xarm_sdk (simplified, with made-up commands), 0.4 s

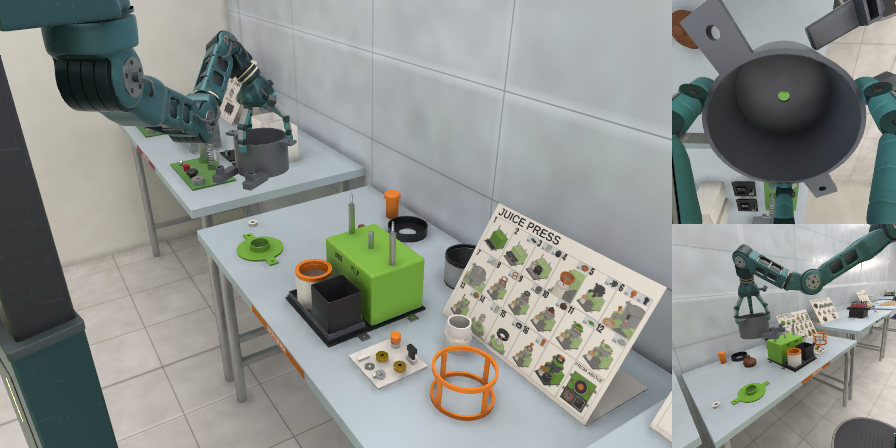R 561 288 369, 0 0 -100, -75 66 0, 132, tips 0 -74 154, 65 38 154, -64 37 154. Base. Camera -249 -901 860, 59 66 -46, 74 -68 -2
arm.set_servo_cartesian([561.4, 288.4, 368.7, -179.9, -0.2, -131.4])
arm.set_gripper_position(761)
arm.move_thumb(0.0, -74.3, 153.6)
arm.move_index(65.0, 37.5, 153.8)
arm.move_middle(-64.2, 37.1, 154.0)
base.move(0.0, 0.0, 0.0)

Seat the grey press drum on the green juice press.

arm.set_servo_cartesian([560.3, 285.4, 370.8, -180.0, -0.2, -131.4])
arm.set_gripper_position(676)
arm.move_thumb(0.0, -42.9, 155.0)
arm.move_index(21.0, 18.5, 153.8)
arm.move_middle(-20.2, 14.1, 153.0)
base.move(-0.2, 0.0, -10.6)
